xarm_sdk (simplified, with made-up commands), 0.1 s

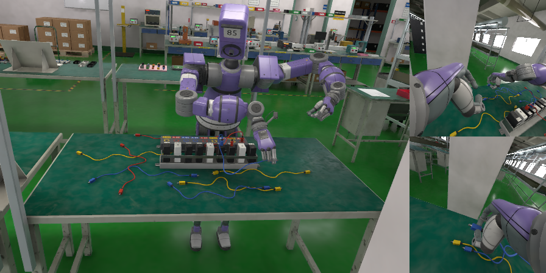R 579 103 126, 11 28 -95, 99 -8 9, 2, tips 17 34 106, 19 57 108, 7 45 63, -10 43 56. L 408 305 264, 4 -77 -64, -98 10 -18, 8, tips 18 -30 107, 18 -64 108, 6 -43 74, -10 -40 66. Base. Camera 1601 -325 692, -91 13 -40, 11 99 7
right.set_servo_cartesian([578.6, 102.7, 125.6, 174.8, -16.5, 87.1])
right.set_gripper_position(14)
right.move_thumb(17.2, 34.3, 106.2)
right.move_index(19.2, 56.9, 108.2)
right.move_middle(6.6, 45.0, 62.5)
right.move_ring(-9.9, 42.8, 55.9)
left.set_servo_cartesian([408.1, 305.4, 264.4, -163.9, -48.5, -108.1])
left.set_gripper_position(74)
left.move_thumb(17.7, -30.3, 106.6)
left.move_index(17.8, -63.8, 107.7)
left.move_middle(6.0, -43.5, 74.4)
left.move_ring(-10.0, -40.2, 65.9)
base.move(0.0, 0.0, 0.0)

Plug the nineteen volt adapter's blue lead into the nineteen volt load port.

right.set_servo_cartesian([555.1, 88.5, 144.4, 171.6, -17.6, 97.0])
right.set_gripper_position(0)
right.move_thumb(19.8, 52.3, 95.6)
right.move_index(22.0, 38.8, 95.6)
right.move_middle(6.6, 45.0, 62.6)
right.move_ring(-9.9, 42.8, 55.8)
left.set_servo_cartesian([408.1, 305.3, 264.3, -164.0, -48.5, -108.0])
left.set_gripper_position(75)
left.move_thumb(18.0, -29.4, 106.3)
left.move_index(17.6, -64.4, 107.6)
left.move_middle(6.0, -43.5, 75.2)
left.move_ring(-10.0, -39.9, 66.4)
